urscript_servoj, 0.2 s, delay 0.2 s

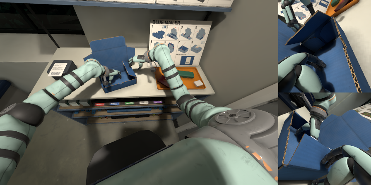R joints 34 26 1 101 82 -93 -6, 557 -191 91, 23 13 -97, 58 78 24, 40, tips 12 13 105, 18 67 105, 3 65 105. L joints 69 22 -60 71 82 -60 9, 555 -53 14, 0 0 -100, -46 89 0, 65, tips 12 -2 104, 18 -79 105, 3 -79 104. Torso joints 223. Base. Camera 137 -29 530, 46 -23 -86, -37 -93 6
servoj([0.5898, 0.4451, 0.0125, 1.7588, 1.4336, -1.6299, -0.1118]) # right
rq_move(128) # right
set_thumb([0.012, 0.013, 0.105]) # right
set_index([0.018, 0.067, 0.105]) # right
set_middle([0.003, 0.065, 0.105]) # right
servoj([1.2043, 0.3909, -1.0550, 1.2459, 1.4357, -1.0425, 0.1625]) # left
rq_move(51) # left
set_thumb([0.012, -0.002, 0.104]) # left
set_index([0.018, -0.079, 0.105]) # left
set_middle([0.003, -0.079, 0.104]) # left
set_torso([0.223])
set_base([0.000, 0.000, 0.0000])

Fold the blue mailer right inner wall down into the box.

servoj([0.5170, 0.3482, 0.1928, 1.5589, 1.8056, -1.4941, -0.9079]) # right
rq_move(127) # right
servoj([1.1975, 0.3873, -1.0579, 1.2340, 1.4358, -1.0373, 0.1478]) # left
set_thumb([0.012, -0.001, 0.104]) # left
set_index([0.018, -0.078, 0.105]) # left
set_middle([0.004, -0.079, 0.105]) # left
set_torso([0.222])
